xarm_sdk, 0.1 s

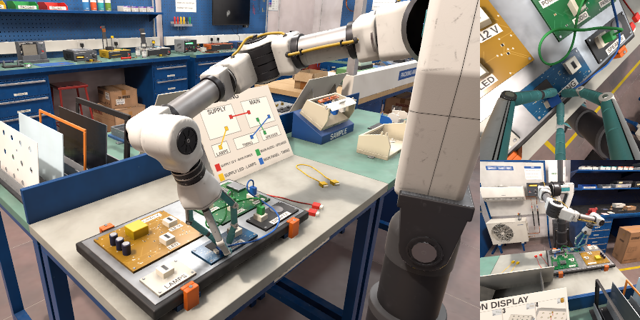R 367 -38 911, -17 -38 -91, -97 -8 21, 14, tips 0 -12 198, 7 5 198, -16 10 199. Base. Camera 58 574 1377, 39 -85 -37, -91 -42 2
arm.set_servo_cartesian([367.1, -37.9, 911.2, 167.0, -21.1, -80.8])
arm.set_gripper_position(67)
arm.move_thumb(0.0, -12.3, 198.4)
arm.move_index(7.4, 4.5, 197.6)
arm.move_middle(-16.1, 10.1, 198.9)
base.move(0.0, 0.0, 0.0)

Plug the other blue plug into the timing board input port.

arm.set_servo_cartesian([367.3, -37.9, 910.5, 167.0, -21.1, -80.8])
arm.set_gripper_position(73)
arm.move_thumb(0.0, -13.3, 198.4)
arm.move_index(7.8, 4.6, 197.7)
arm.move_middle(-17.1, 10.1, 198.9)
